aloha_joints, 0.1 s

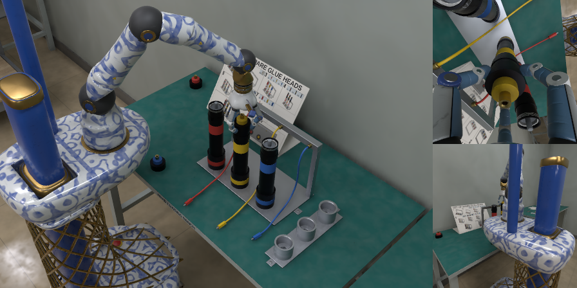R joints 61 29 29 103 -17 52 -149, 422 -280 1014, 1 0 -100, -57 82 -1, 52, tips 0 -33 146, 30 17 146, -30 17 146. Torso joints 596. Base. Camera -512 -1198 2132, 49 55 -68, 74 -67 0
[1.059, 0.506, 0.511, 1.800, -0.299, 0.904, -2.594, 0.37, 0.000, -0.033, 0.146, 0.030, 0.017, 0.146, -0.030, 0.017, 0.146, 0.596, 0.000, 0.000, 0.000]

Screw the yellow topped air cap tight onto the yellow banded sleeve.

[0.987, 0.489, 0.416, 1.800, -0.236, 0.895, -2.236, 0.26, 0.000, -0.007, 0.136, -0.003, -0.001, 0.129, 0.002, -0.002, 0.129, 0.596, 0.000, 0.000, 0.000]
